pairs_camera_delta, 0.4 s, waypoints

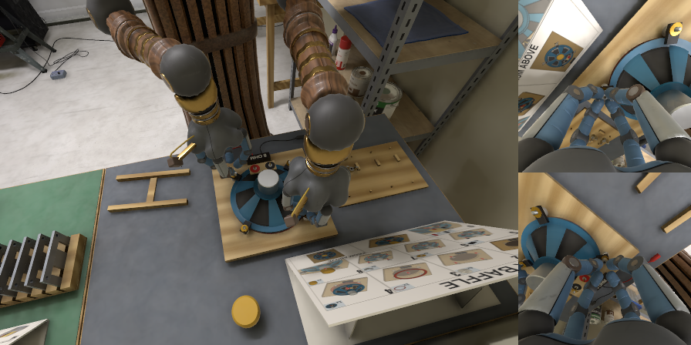R -77 -21 656, 16 53 84, -9 -83 54, 17, tips 0 -18 179, 18 0 179, 0 18 178, -18 0 179. L 119 85 598, 4 56 83, -98 20 -9, 10, tips 0 15 178, 15 0 178, 1 -14 178, -15 0 178. Base. Camera 621, -4 -56 -83

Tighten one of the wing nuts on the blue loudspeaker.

R: position x=+0 y=+0 z=+0 thumb thumb_x=+0 thumb_y=+0 thumb_z=+0 index index_x=+0 index_y=+0 index_z=+0 middle middle_x=+0 middle_y=+0 middle_z=+0 ring ring_x=+0 ring_y=+0 ring_z=+0 | L: position x=+0 y=+5 z=+7 grip=-10 thumb thumb_x=+0 thumb_y=-3 thumb_z=-2 index index_x=-3 index_y=-1 index_z=-2 middle middle_x=+0 middle_y=+6 middle_z=-3 ring ring_x=+6 ring_y=+0 ring_z=-3 | base forward=+0 left=+0 turn_left=+0.0
